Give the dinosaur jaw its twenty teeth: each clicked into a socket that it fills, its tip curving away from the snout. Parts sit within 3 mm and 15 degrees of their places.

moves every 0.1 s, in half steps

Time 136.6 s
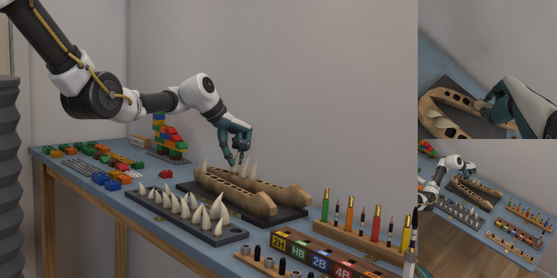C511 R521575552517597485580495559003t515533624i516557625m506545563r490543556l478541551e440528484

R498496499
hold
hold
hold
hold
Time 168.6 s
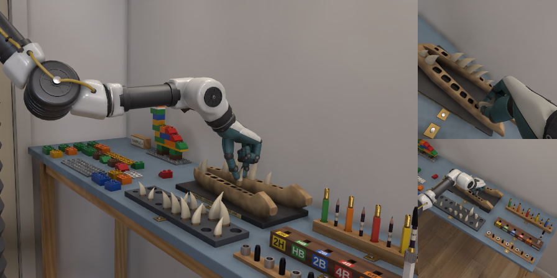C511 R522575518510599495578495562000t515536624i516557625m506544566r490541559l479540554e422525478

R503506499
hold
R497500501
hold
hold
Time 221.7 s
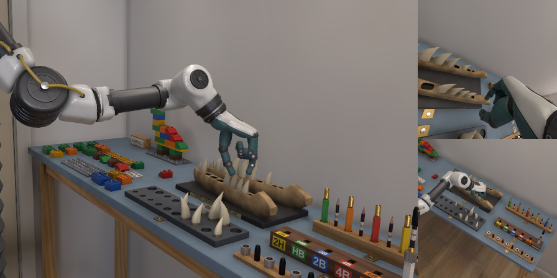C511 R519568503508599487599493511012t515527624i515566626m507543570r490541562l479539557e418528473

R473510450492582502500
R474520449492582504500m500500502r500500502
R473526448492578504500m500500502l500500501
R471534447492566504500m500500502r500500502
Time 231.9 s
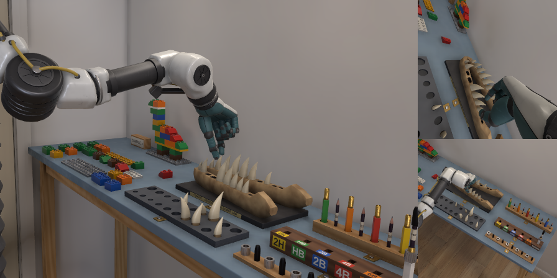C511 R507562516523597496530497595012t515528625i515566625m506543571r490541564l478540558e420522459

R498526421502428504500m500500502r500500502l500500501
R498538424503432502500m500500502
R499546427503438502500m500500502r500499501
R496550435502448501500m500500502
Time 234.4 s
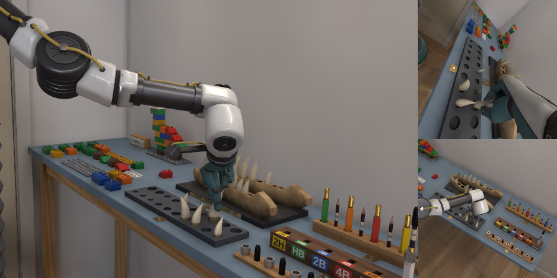C511 R506585494519598510475495597002t515535625i516560625m506544571r490540563l479539556e431512465

R488436518498510499500m500500497r500500497l500500498
R483436532500520500500i502489496m500500497r500500497l500500498
R479444549500536500500
R475454563502550501500m500500497r500501497l500501498
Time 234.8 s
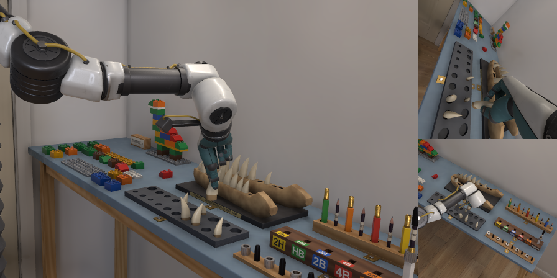C511 R504573499520598506488496599001t515536624i516560625m507544567r490540559l479540553e425513451

R473462571502558501500
R480468573503562499500m500500497l500501498
R484474576503568499500
R492482576501570498500m500501498r499501499l500501499
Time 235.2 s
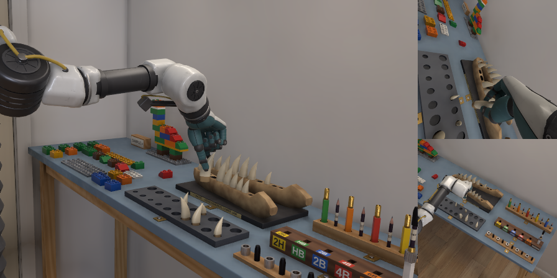C511 R500567513521598498530495595001t515536624i516560625m507544564r490541557l478541551e417520449

R502486576500572500500
R513496584500574500500
R523506588500574500500r500502499
R525516587498562499500
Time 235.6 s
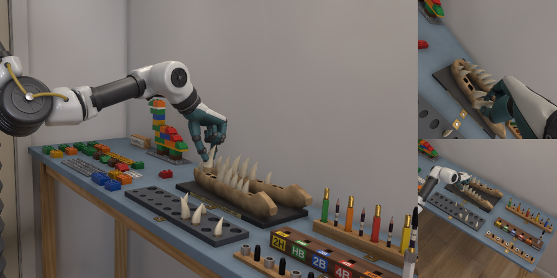C511 R502567528518598490572494569002t515536624i516560625m507545563r490542556l478542551e410534476

R526522580498546499500
R518522558498526499500
R511518537498512499500
R503512514
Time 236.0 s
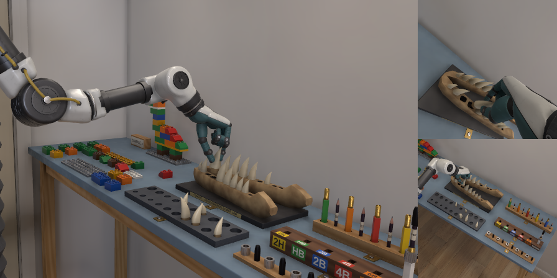C511 R507571541515598485585494552002t515536624i516560625m507545563r490543556l478542551e410534496

R499508504
hold
hold
hold
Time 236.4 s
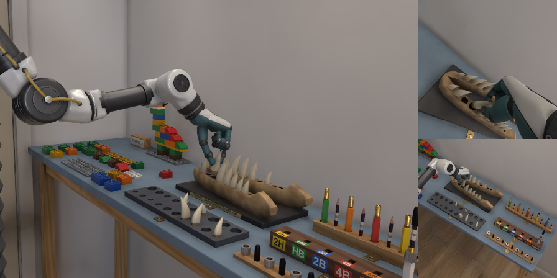C511 R507573541515598485585494552002t515536624i516560625m507545563r490543556l478542551e410534497

R493498500501508498500
R490500500501512496500
R491504499501510496500
R496504499
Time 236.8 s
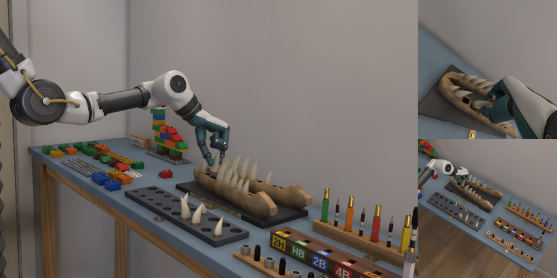C511 R506573541516597485588493547002t515536624i516560625m507545563r490543556l478542551e408535498

R497508498500502500500
R497510501
R497506501
Rt502511497i501489497
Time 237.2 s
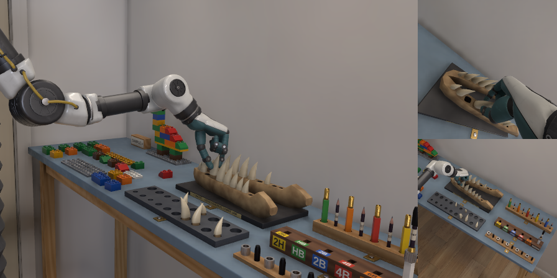C511 R506576541516597484589493546002t515536624i516560625m507545563r490543556l478542551e407535498

hold
hold
hold
R496508499500508500500t503521492i504480492m500500501r500499501l500500501
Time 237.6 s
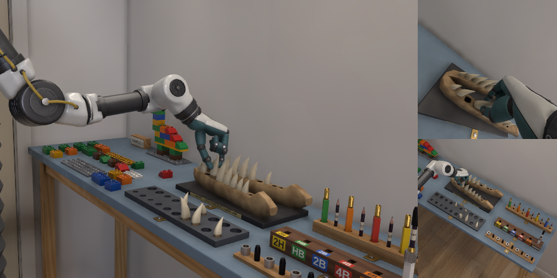C511 R506576541516597484588493546002t516536625i516560625m507545563r490543556l478542551e407535498

R496520499500514500500t504534483i507468483m500500502
R493528500t505539479i507463478m500500501
R489534498i507462477r500501500
R486544495499502502500t507538479i508462478m500500499r500501499l501500499
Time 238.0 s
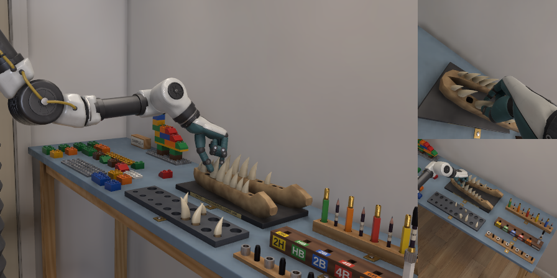C511 R506578541517597484591491540000t514538624i516560625m507545564r490543557l478542552e407535500

R485552494t507538479
R486552493t507537479
R487548494
R493530496
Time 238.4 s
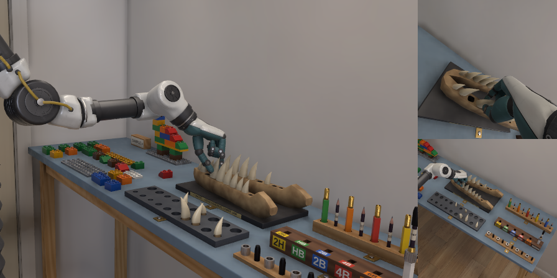C511 R505579541519597485591489540000t512541622i515563626m507545563r490543556l478542551e406535500

R501510498
R503496499
R504486501
R502486501
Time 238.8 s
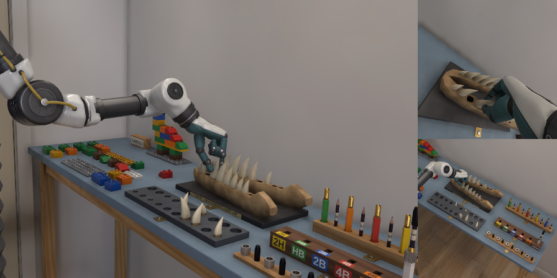C511 R505578541515597484591492540000t514540623i516562625m507544563r490543556l478542551e407535500

hold
hold
R500486500t505529486i506469486
Rt501510497i501489497
R500484500t500499500i500501500
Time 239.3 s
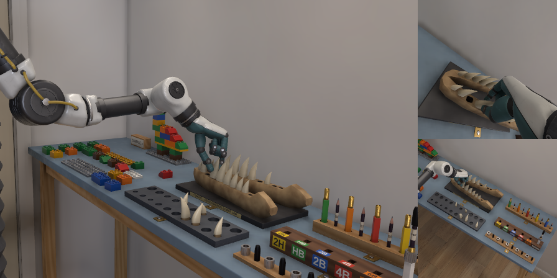C511 R506578541515597483591493540000t514538624i515561626m507544563r490543556l478542551e407535500

R498482499t500498500i500504500
R498472499t500497499i500505500
R497468498500504500500i500503500
R497450493502516501500t500495500i500499500m500500502r500499502l500499501
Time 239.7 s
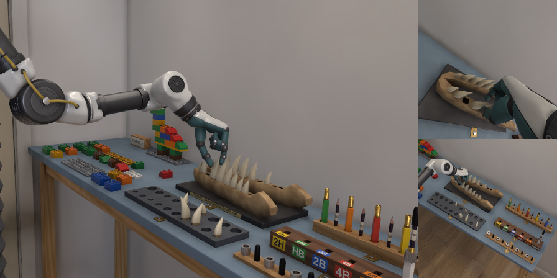C511 R506573541515597483592492539006t514534623i515566626m507544563r490543556l478542551e407535500

R497438483502528501500t501497501i500499500m499499511r500497510l500497509
R495444465503542502500t501503500i500495499l501498508
R491460446503554502500t501499501i500499500l501499506
R487482433503564502500t501504499i501494498r500500501
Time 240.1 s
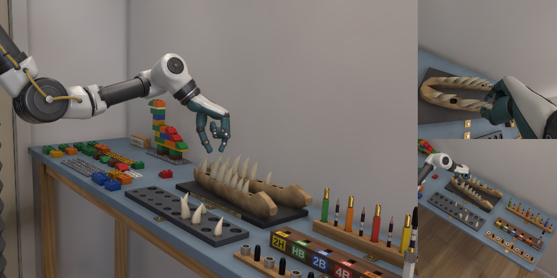C511 R505563535510598482599493514004t515534624i516562625m506543573r490540566l479539559e409534500

R486498428504572501500t500498500i499500500r500500501l500500501
R488512429504576501500t500498500i499500500
R487518431504576501500
R486526435504574501500
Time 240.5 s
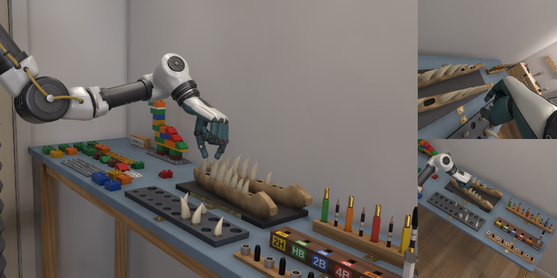C511 R503565520500599484593494463006t515532624i515562625m506543574r490540566l479539560e410533498

R485534437504574498500
R486544432504574498500
R486552432504568498500
R489554442502550497500
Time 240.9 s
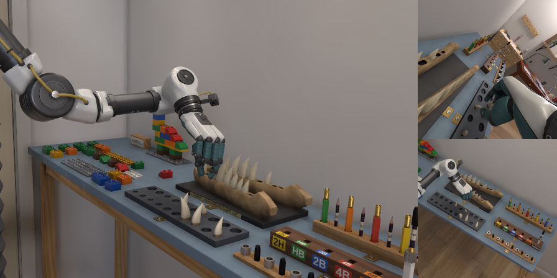C511 R500574507494599488564495424006t515531624i515562625m506543574r490540566l479539560e414531497

R491552453501532498500
R493538471501516498500
R495522487
hold
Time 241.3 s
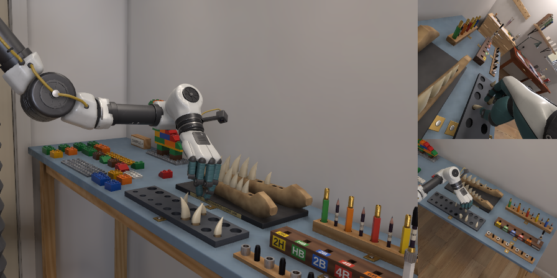C511 R499583501494599490552495415006t515531624i515562625m506543574r490540566l479539560e414531496

R497500501500500500500
hold
hold
R497496501
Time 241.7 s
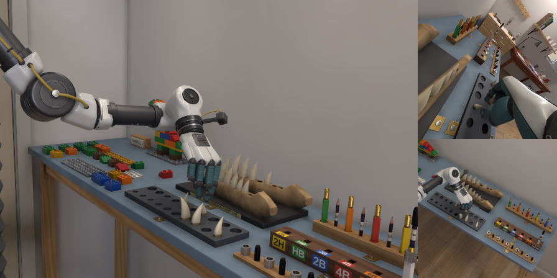C511 R499583501494599490552495415006t515531624i515562625m506543574r490540566l479539560e414531496

R497502501
R497512501
R497522501
R497528501
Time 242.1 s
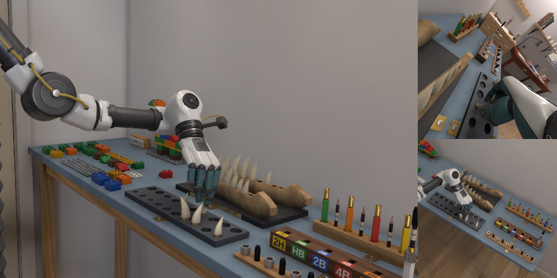C511 R499587501494599490552495415006t515531624i515562625m506543574r490540566l479539560e414531496

R498524499t500504500i500496500
R498514499
R497506501t500504500
Rt500503500i501496500
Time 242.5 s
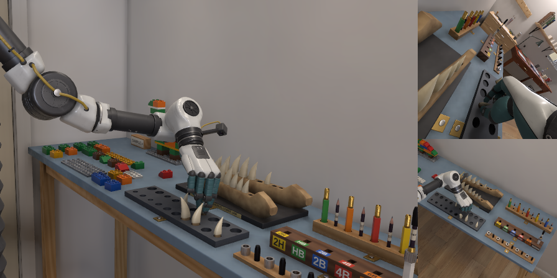C511 R499590501494599490552495415000t515535624i516558625m506543574r490540566l479539560e414531498

Rt500503500
Rt500504500i500499500
Rt500503499i500497499r500500499l500500499
R498494499t500504498i500495498m501500497r500500497l500500497
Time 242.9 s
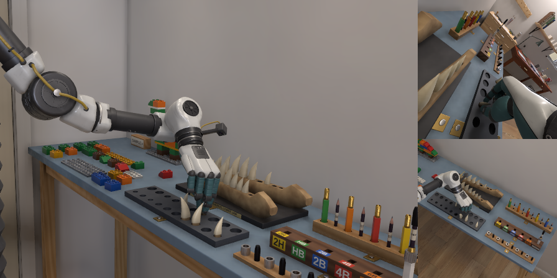C511 R499590501494599490552495415000t515537624i516557625m506544574r490540566l479539559e414531498

R498478499l501500497
R500456500500498500500t501505498i501494498m500500497r500500497
R509438504498478499500t501506499m500500497r500500497l501501498
R523432506498454499500m500500497r500500497
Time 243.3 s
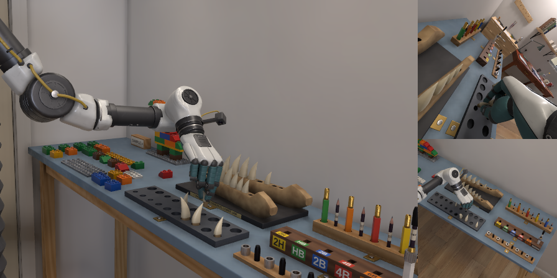C511 R501582501495599489560494420000t515537624i516556625m506544570r490540562l479540556e414531495

R533442505500432500500i501495499m500500497l500501498
R537456503500420500500
R537470503500414500500m500500498r500501498l500501498
R537476503500412500500
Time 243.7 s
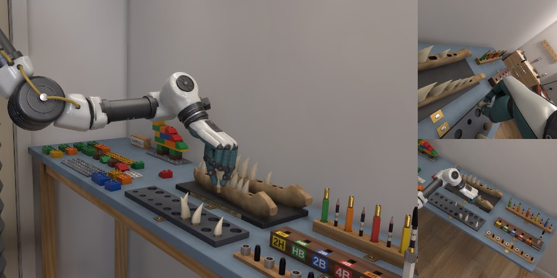C511 R509574502501599488593495463000t515537624i516556626m506544567r490541560l479541554e413533484

R537482503501414498500
R537486506501414498500
R538490509501416498500
R539492510501418498500
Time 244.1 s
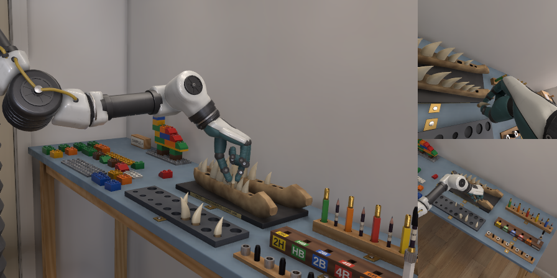C511 R517572503507599490598495520000t515537624i516556626m507544566r490541559l479541553e415530471

R542498514503424499500
R545502519502432501500
R539508521502448501500
R529510522501468498500
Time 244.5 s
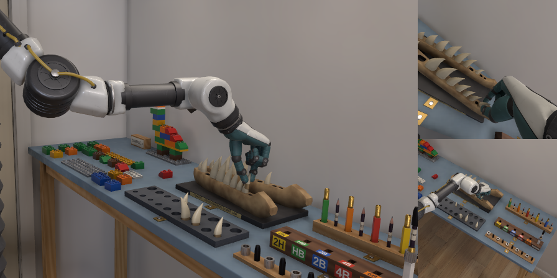C511 R526574507510599494581495558000t515537624i516556626m507544566r490541559l479541553e424523472

R516512516501484498500
R504508508
R497504501
hold
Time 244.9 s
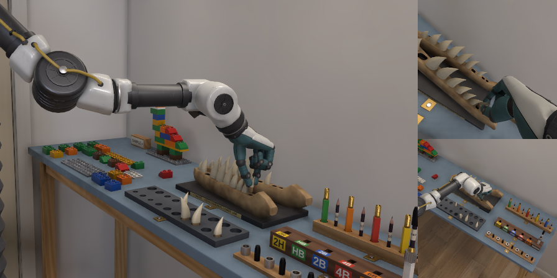C511 R527576508511599495578494562000t515537624i516556626m507544566r490541559l479541553e426521476

hold
hold
R497496498502500497500
R495498497505500496500
R496502495
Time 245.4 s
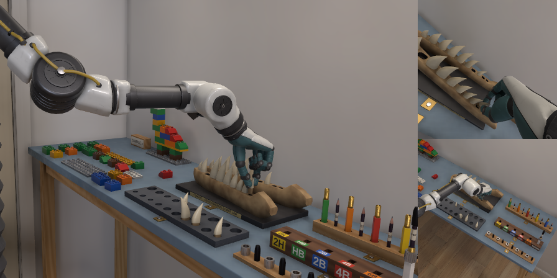C511 R527577508512599497578493562000t515537624i516556626m507544566r490541559l479541553e426521475

R497504498
R497506501
R496508502
R497504501
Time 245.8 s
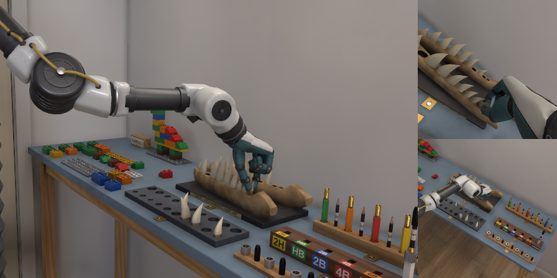C511 R527579508512599497578492562000t515537624i516556626m507544566r490541559l479541553e426521475

hold
hold
R496506499500506500500t502508497i501491497l500500501
R494518498500512500500t503519493i503481492
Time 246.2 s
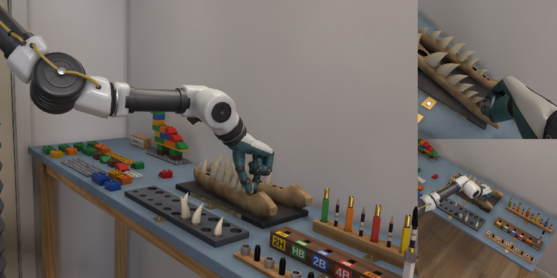C511 R527579508512599497579492561000t515537624i516556626m507544566r490541559l479541553e426522476

R491530499t504530485i506470484r499501500
R489532498t504533483i507467481m500501498r499501499l500500499
R485542494r500501498l500501498
R483550493m500501498
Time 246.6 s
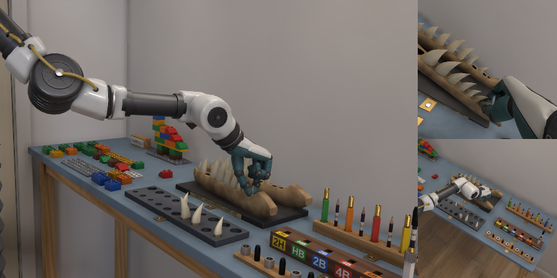C511 R527582508514599498581489557000t515540623i516556625m507545565r490542558l478541553e425522477

R483550493m500500498r500501498l500500498
R485548494l500500499
R491530499
R496512499
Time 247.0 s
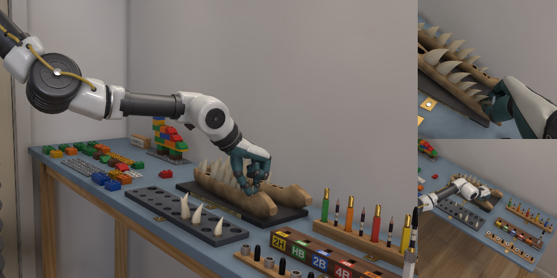C511 R527582507515599498581489558000t515541623i516558626m507545563r490543556l478542551e425522477

R499498502
R498486503
R498486503
Rt503529485i506469483r500501499
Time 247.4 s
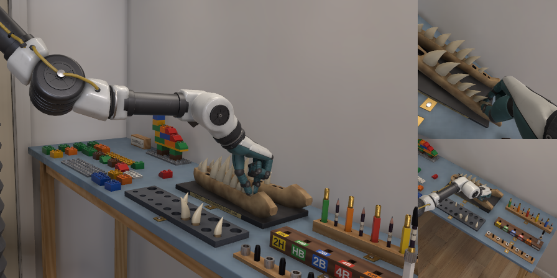C511 R527581508512599497581492558000t516540623i516556625m507545563r490543556l478542551e425522477

R496488502t503530484i507468482
Rt504532483i507467481
hold
Rt504532483
hold
R497488501t501517493i503482493
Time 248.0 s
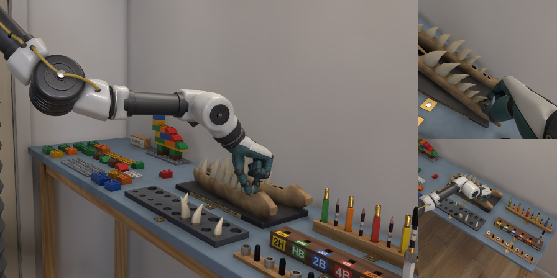C511 R527581508512599497581492558000t516540623i516556625m507545563r490543556l478542551e425522477

R497486501t501500500i500499500
Rt500498500i500502500
R496486499t500497500i500504500
R493486500500502500500t500493500i499509500m500500502r500499502l500499501
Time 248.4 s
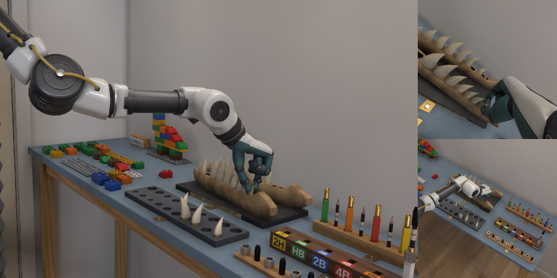C511 R527579508513599497581491557001t516536624i516559625m507545563r490543556l478542551e425522476

R491478499500504500500t499492500i499507500m500497504r500496504l501498505
R481466492497514501500m500499507r500499505l500499503
R464456483497530501500m500500504r500499503l501498503
R445458475496550499500t500499501m500500503r500501504l501498503
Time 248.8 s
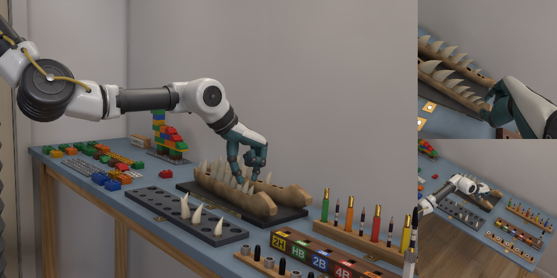C511 R523572505512599494589492545010t515529624i515565625m507543569r490541561l478539555e421525471

R434472472493566500500m500500502
R432488476493576500500r500501503
R439502480494578501500m500500502r500500502l500500501
R442512482493578503500m499500502l500500501
